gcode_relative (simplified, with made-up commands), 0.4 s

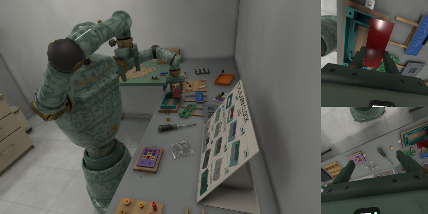R 347 29 1126, 0 0 -100, 0 100 0, 110. L 435 338 881, 1 1 -100, 97 25 1, 47. Base. Camera 820 -619 1404, -41 75 -51, 91 41 -12

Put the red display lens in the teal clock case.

T2 G91 G1 X-31.3 Y-30.0 Z-17.9 A0.4 B-0.1 C-3.8 S41.4
